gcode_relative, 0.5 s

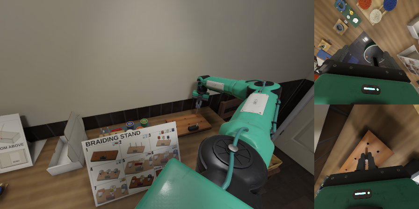R 311 -865 132, 0 0 -100, -98 -22 0, 9. L 624 335 377, 0 0 -100, 0 -100 0, 110. Base. Head -53 35. Camera 107 -73 681, 49 -65 -58, -80 -60 0

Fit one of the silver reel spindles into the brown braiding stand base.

T1 G91 G1 X-7.3 Y-8.7 Z-19.1 A0.0 B0.0 C0.0 S0.0
T2 G91 G1 X0.3 Y-0.1 Z-0.1
